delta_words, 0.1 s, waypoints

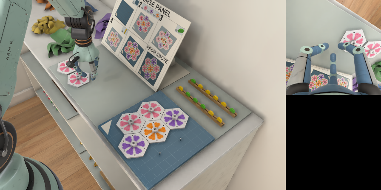R -211 699 770, -1 100 0, -54 0 84, 29, tips 0 -23 147, 19 11 147, -20 11 147. Base. Camera 776, 0 73 68, 100 1 0

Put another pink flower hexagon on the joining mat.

R left 56 down 8 away 33 ccw 5 open 1t500500501i500500500m500501499
